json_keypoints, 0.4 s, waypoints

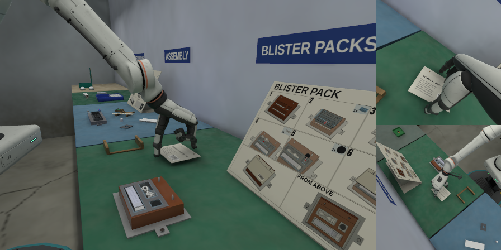R 686 -1 30, -2 8 -100, 94 33 1, 85, tips 21 -6 177, 22 139 178, 9 62 105, -14 57 94, -30 56 84. Camera 589 -762 321, 17 95 -26, 98 -18 0
{"arm": {"points": [688.7, -11.6, 149.4, 636.7, -18.8, 29.4, 735.9, 15.9, 30.4], "thumb": [21.3, -6.2, 176.6], "index": [21.5, 138.7, 177.9], "middle": [9.2, 61.5, 105.3], "ring": [-13.8, 56.9, 93.6], "little": [-30.1, 55.5, 84.3]}}

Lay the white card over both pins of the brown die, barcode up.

{"arm": {"points": [688.0, -11.9, 141.5, 636.5, -18.9, 21.3, 735.4, 15.6, 22.6], "thumb": [21.2, -5.9, 176.7], "middle": [8.3, 61.5, 104.6], "ring": [-13.9, 56.8, 93.6], "little": [-29.7, 55.6, 84.3]}}
